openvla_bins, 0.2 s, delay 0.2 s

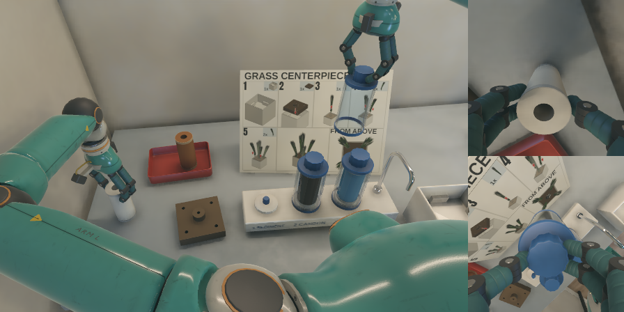R 286 -189 707, 4 73 68, 71 46 -54, 32, tips 0 -24 145, 12 26 146, -12 23 146. L -298 88 803, 3 72 69, -89 -29 35, 40, tips 0 29 145, 12 -28 146, -12 -29 146. Base. Camera 710, -4 -72 -69

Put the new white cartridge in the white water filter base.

128 128 128 128 128 128 34 128 128 128 128 128 128 128 128 128 139 112 113 128 132 131 50 128 128 128 128 128 128 128 129 128 128 128 128
